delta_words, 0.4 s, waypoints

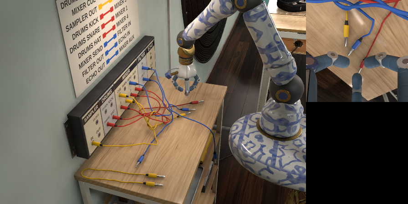R 105 800 1252, 1 100 0, -1 0 100, 28, tips 0 -23 131, 19 11 131, -19 11 131. Base. Camera 896, -3 56 83, 100 5 0

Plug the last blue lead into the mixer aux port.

R left 22 down 6 near 2 ccw 2 close 6t500503500i496497500m504497500 B500500500
